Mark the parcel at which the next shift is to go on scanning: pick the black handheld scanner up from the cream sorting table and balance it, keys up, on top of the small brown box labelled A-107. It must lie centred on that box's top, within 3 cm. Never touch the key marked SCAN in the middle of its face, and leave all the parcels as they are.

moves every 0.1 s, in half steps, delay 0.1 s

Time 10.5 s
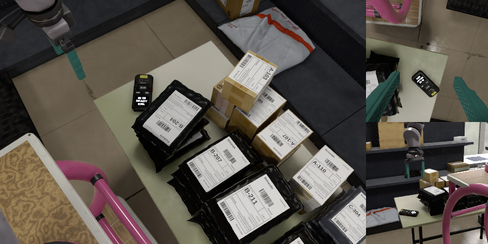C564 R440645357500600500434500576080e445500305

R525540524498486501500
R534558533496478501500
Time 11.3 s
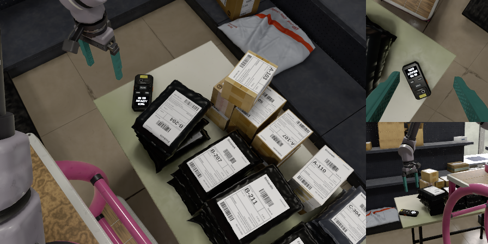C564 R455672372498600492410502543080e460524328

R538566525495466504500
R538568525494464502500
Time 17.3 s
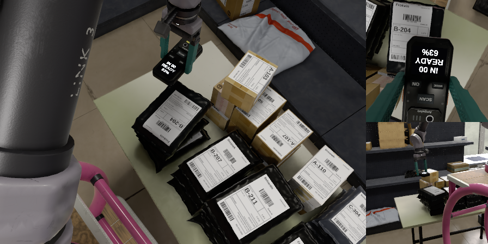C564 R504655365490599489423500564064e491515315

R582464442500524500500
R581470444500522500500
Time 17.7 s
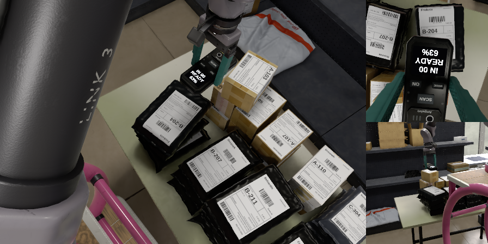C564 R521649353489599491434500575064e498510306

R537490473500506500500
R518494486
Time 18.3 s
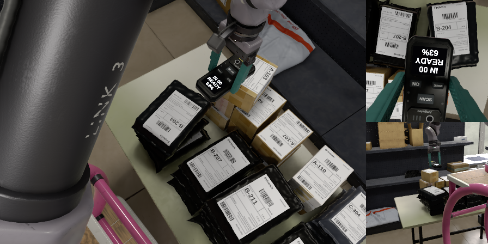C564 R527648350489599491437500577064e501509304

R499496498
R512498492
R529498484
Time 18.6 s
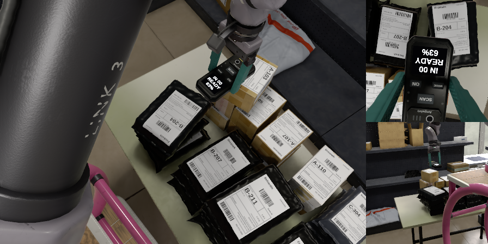C564 R527648349489599491436500577064e501509303

R551500475
R567502467
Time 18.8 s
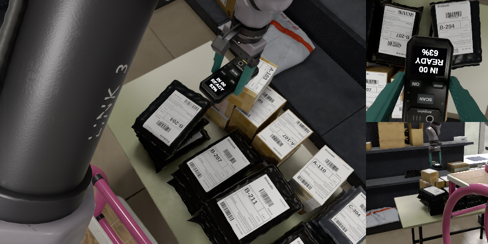C564 R531648347489599491436500577064e504510302

R584508460
R589514458
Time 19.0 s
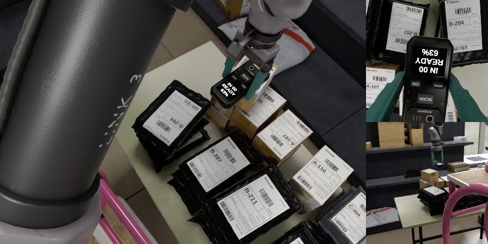C564 R539649344489599491436500577064e509512300

R592524459
R589534463
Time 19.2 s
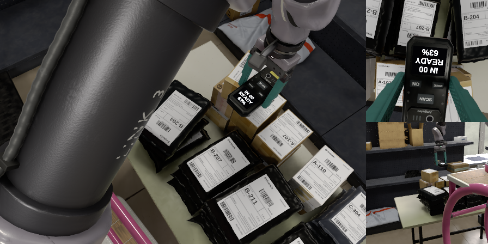C564 R549651339488599491436500577064e515515299

R582550469
R574564476
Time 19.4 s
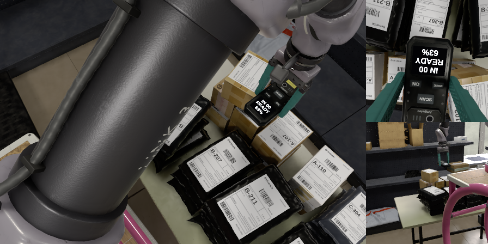C564 R558656336488599491436500577064e521520298

R558580483
R541588491
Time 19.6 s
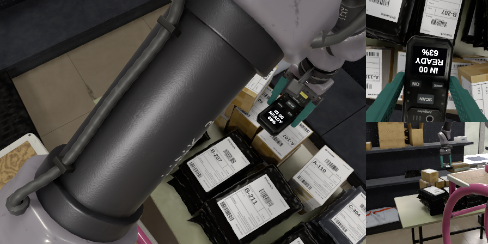C564 R566664333488599490436500577064e527528299

R525584498
R513572502
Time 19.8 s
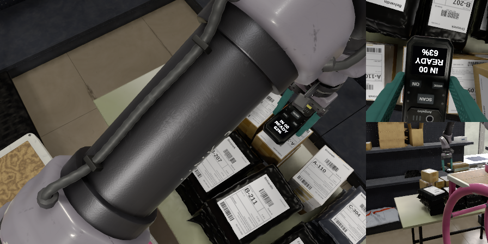C564 R570674333488599490437500577064e532536301

R505552503
R500536500
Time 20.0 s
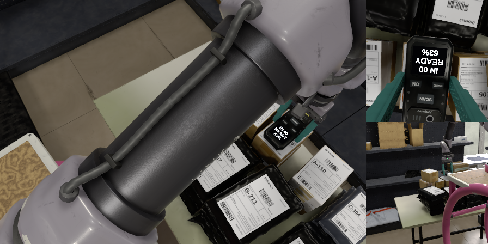C564 R571681333488599490436500577064e534541302

R498522501
R498514501
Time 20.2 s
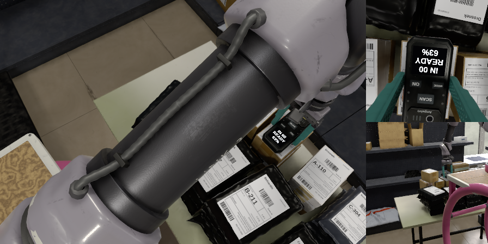C564 R571685333489599491436500577064e535543303

hold
hold
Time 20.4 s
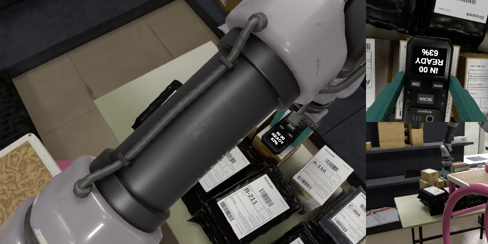C564 R571686333489599491436500577064e535544303

hold
hold
hold
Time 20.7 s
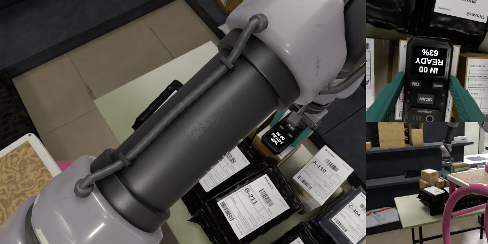C564 R571686333489599491436500577064e535544303

R496496501
hold
hold
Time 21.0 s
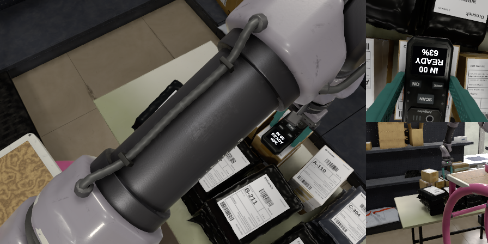C564 R571686333489599491436500577064e535544303

hold
R498498501
R498500501
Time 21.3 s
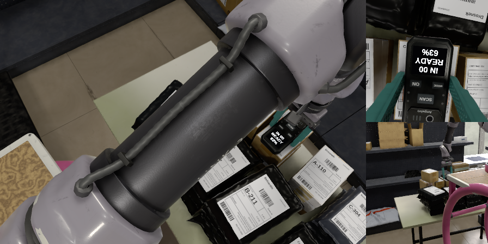C564 R571686333488599491436500577064e535544303

hold
R497500499
hold
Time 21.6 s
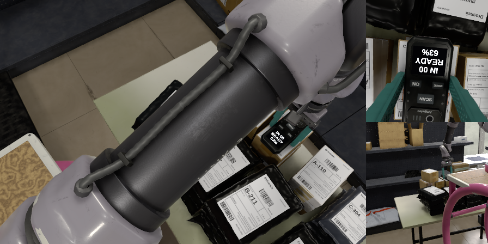C564 R571686334489599491436500577064e535544304

hold
hold
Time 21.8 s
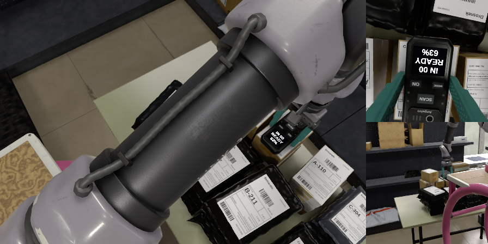C564 R571686333489599490436500577064e535544304

hold
hold
R497502499500502500516
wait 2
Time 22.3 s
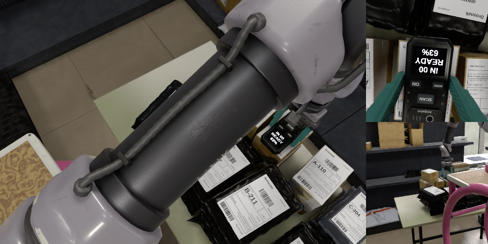C564 R571687333489599490437500578064e535544304

hold
hold
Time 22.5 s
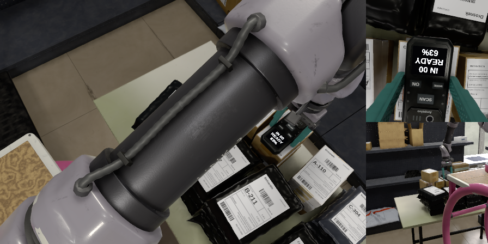C564 R571687333489599490437500578079e535544304

R500496500
R500490500
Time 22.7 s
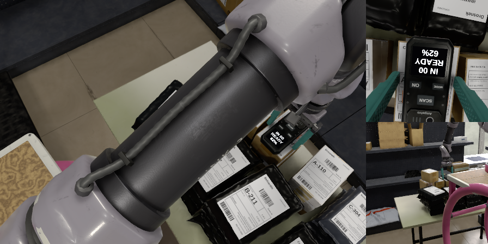C564 R571687333488599490437500578080e535544304

R500476500
R498462501
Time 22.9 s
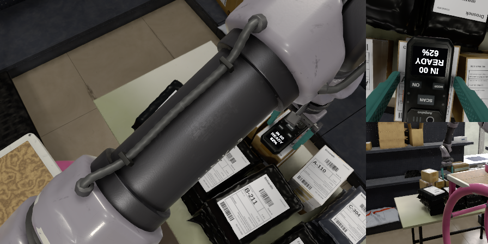C564 R571686333488599491437500578080e534543303

R497450499
R496440499
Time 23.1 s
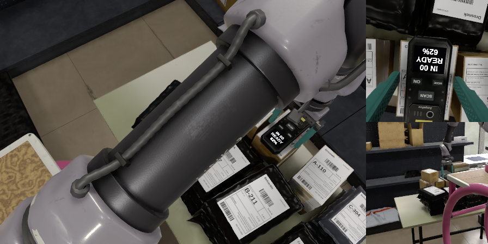C564 R571682333489599491437500578080e533539302

R494430496
R487428492
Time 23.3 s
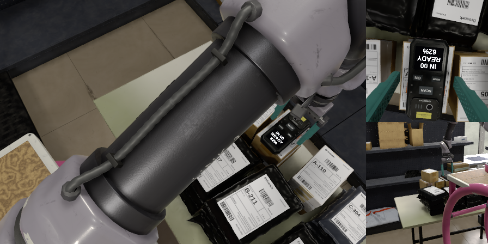C564 R571676333489599491437500578080e531534301

R480430485
R477444482
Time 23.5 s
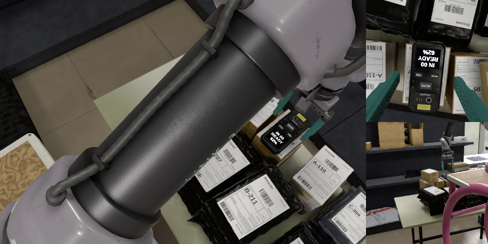C564 R570668332489599491437500578080e528528298

R480458483
R486476490
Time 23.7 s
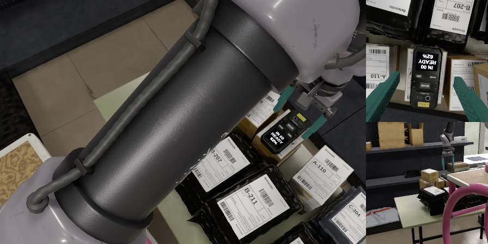C564 R568663330489599491437500578080e526524297

R492488496
hold
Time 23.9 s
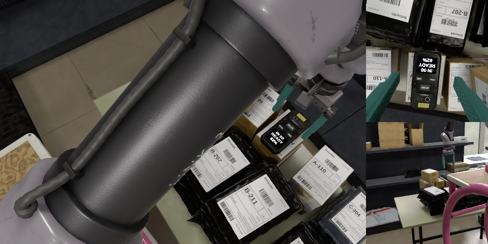C564 R567661329489599491437500578080e526523296

hold
hold
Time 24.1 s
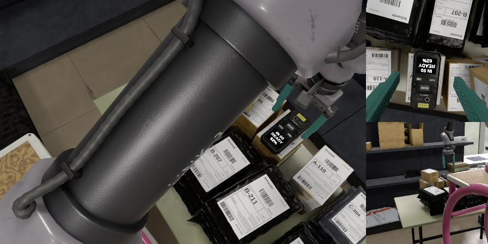C564 R566661329489599491437500578080e526523296

hold
hold
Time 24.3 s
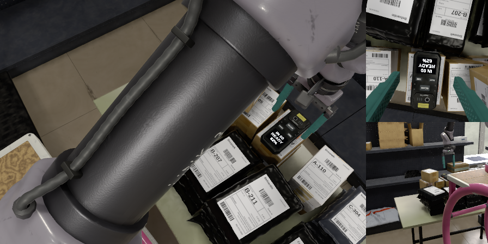C564 R566661329489599491437500578080e526523296

hold
hold
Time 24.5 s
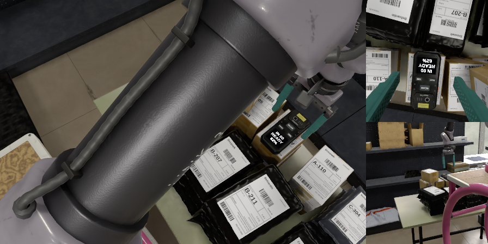C564 R566661329488599491437500578080e526523296

hold
hold
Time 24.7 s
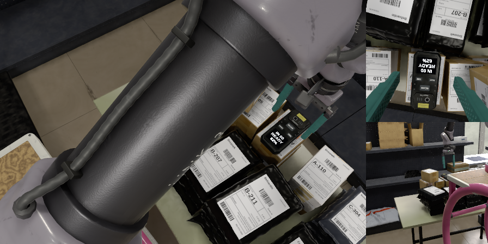C564 R566661329488599491437500578080e526523296

done
